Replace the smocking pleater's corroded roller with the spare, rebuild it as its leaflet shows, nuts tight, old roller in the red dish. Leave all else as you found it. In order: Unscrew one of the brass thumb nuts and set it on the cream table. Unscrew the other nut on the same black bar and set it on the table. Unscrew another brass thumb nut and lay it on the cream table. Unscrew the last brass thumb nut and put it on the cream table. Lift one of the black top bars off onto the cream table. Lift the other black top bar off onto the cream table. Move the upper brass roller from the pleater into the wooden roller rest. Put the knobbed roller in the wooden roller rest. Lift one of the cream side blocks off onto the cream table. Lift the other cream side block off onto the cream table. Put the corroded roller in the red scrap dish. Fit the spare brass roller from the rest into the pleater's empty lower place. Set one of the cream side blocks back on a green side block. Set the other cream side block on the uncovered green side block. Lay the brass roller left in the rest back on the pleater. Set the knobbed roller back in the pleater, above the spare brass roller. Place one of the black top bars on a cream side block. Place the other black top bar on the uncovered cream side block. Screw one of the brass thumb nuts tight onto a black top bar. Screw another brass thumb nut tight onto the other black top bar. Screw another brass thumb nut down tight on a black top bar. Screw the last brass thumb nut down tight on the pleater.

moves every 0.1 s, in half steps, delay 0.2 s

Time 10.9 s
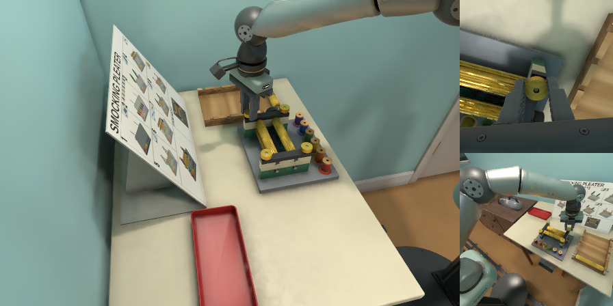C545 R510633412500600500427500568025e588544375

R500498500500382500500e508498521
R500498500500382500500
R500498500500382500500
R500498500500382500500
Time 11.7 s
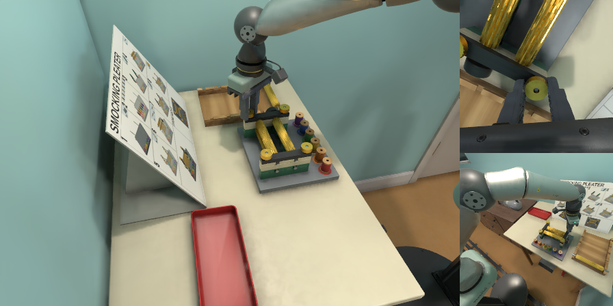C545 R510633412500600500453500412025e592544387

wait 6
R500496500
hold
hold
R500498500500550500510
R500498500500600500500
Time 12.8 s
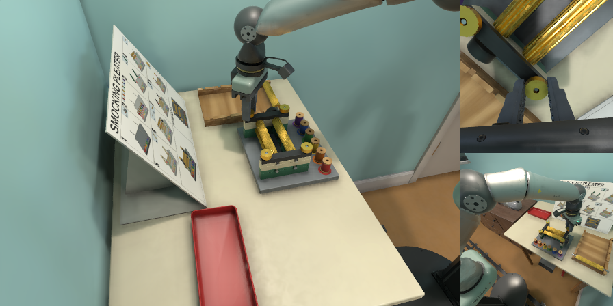C545 R510633412500600500453500412025e592544388

R500498500500616500500
R501502502500618500500
R502502499500618500500
R502502499500618500500
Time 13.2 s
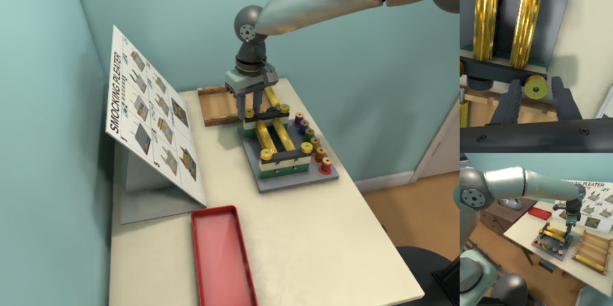C545 R510632413500600500405500469035e590543383

R500500500500618500500
R500500500499618498500
R500500500499618498500
R500500500500618500500
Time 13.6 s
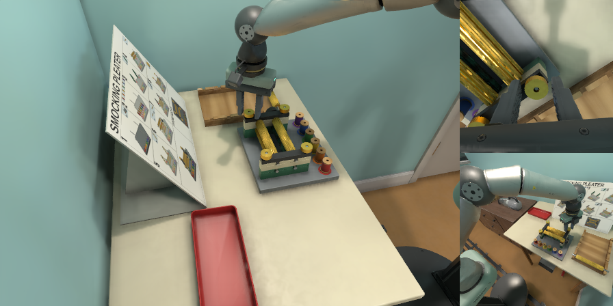C545 R510632412500600500417500556035e588544377

R500500500500618500500
R500500500500618500500
R500500500500618500500
R500500500500618500500
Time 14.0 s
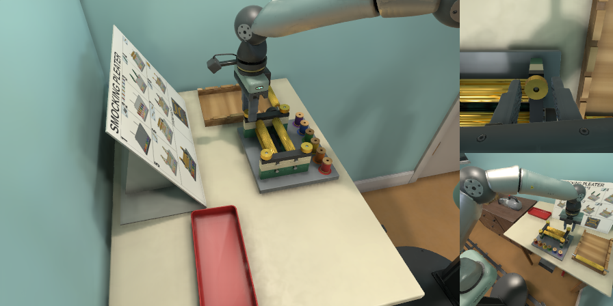C545 R510632413500600500503500600035e586545372

R500502500500618500500e484512470
R500502500500618500500
R500500500500618500500
R500500500500616500500
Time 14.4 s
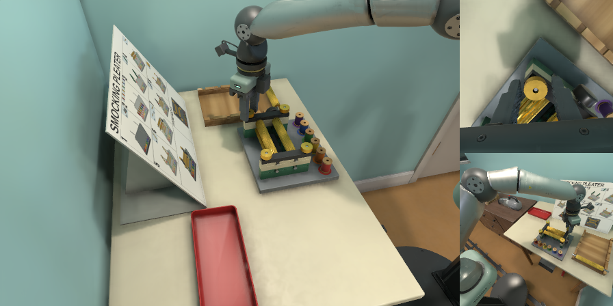C545 R510632412500600500580500560035e583547365

R499500498500616500500
R500500500500618500500
R501500502500618500500
R500500500500618500500
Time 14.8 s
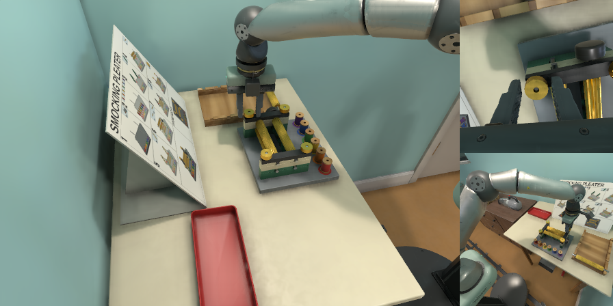C545 R510632413500600500597500475035e581550360

R500500500500618500500e486522476
R500500500500602500465
R500500500500518500500
R500500500500430500500
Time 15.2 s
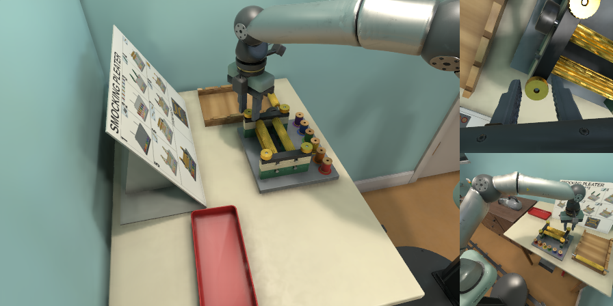C545 R510632412500600500555500416029e578554355

R500500500500388500500
R500500500500382500500
R500500500500382500500e510486520
R500500500500382500500
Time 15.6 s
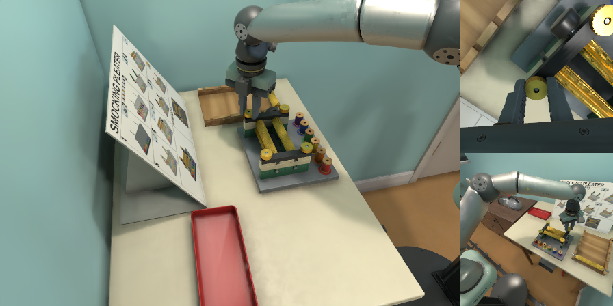C545 R510632412500600500598500481023e580550359

R500500500500382500500
R500500500500382500500
R500500500499382498500
R500500500499382498500
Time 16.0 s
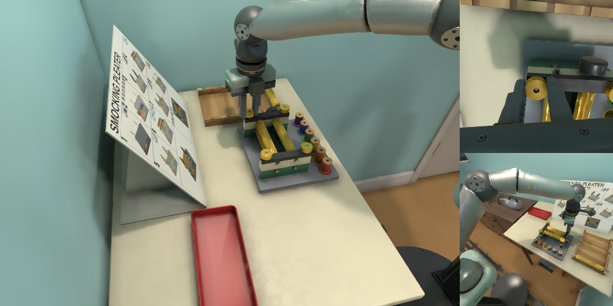C545 R510632412500600500583500556023e583547364

R500500500500382500500
R500500500500382500500
R500500500500382500500e508494521
R500500500500382500500
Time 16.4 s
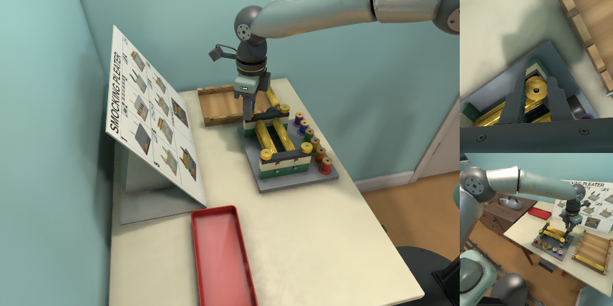C545 R510632412500600500508500600023e586545371

R501500502500382500500
R501500502500382500500
R501500502500382500500
R501500502500382500500
